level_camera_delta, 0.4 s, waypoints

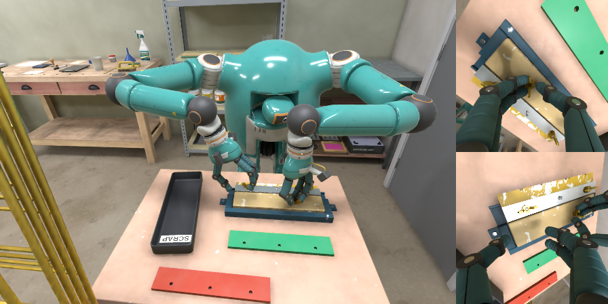R 20 447 536, 39 92 -9, 87 -40 -29, 55, tips 0 -44 145, 12 29 146, -12 29 146. L 164 475 506, 3 100 1, -79 3 -61, 12, tips 0 15 145, 12 -14 147, -12 -14 147. Base. Camera 525, -2 53 85, 100 4 0

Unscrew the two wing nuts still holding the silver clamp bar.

R510498522517559522487t500513500i500501500m500501500 L507473508500531500531t500516500i500484500m500485500 B500500500
